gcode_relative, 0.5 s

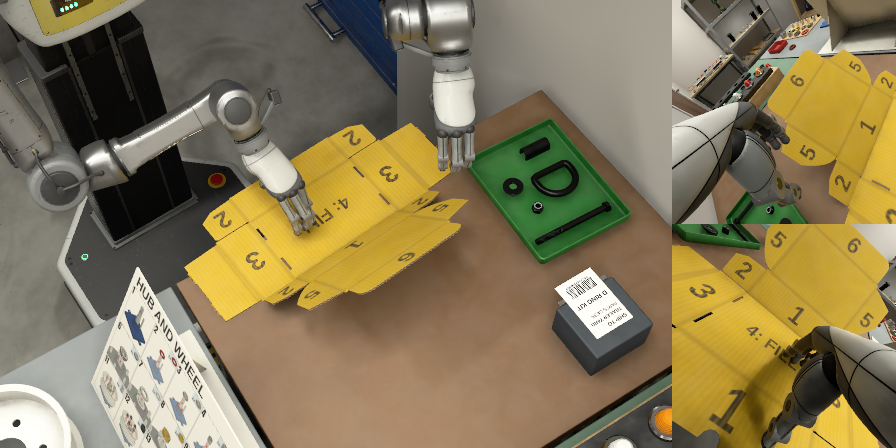R 439 141 21, -4 -1 -100, 99 11 -4, 104, tips 9 -10 133, 25 113 135, 7 110 135, -11 113 132. L 624 362 217, -3 1 -100, -88 48 3, 59, tips 12 -13 134, 25 -88 136, 6 -89 135, -11 -89 131. Base. Camera 1428 -326 1646, -46 27 -85, 57 82 -5

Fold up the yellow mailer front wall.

T1 G91 G1 X-0.4 Y0.1 Z0.2 A0.0 B0.0 C0.0 S103.1
T1 M100 (middle) -0.1 2.7 0.3
T2 G91 G1 X1.2 Y0.2 Z-0.2 A0.0 B0.0 C0.0 S58.7
